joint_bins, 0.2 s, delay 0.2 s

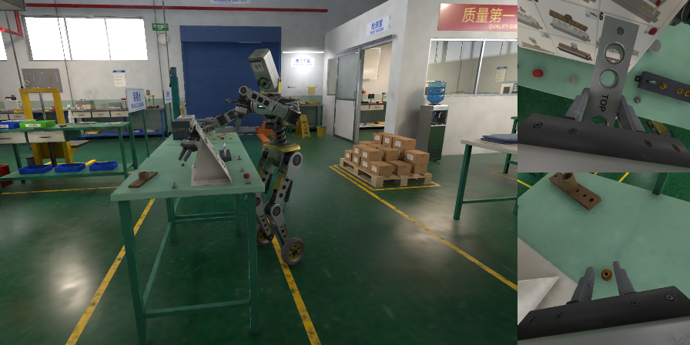R joints 68 0 -66 40 -138 47 24, 705 4 43, 65 23 -73, 33 -94 0, 34. L joints 78 51 -54 107 -97 104 27, 464 228 220, 23 -10 -97, -41 -91 0, 50. Torso joints 416. Base. Camera 1352 1662 424, -56 -78 -26, -81 59 -2

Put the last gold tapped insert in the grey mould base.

126 125 127 122 127 122 127 79 128 128 128 128 128 128 128 88 128 128 128 128
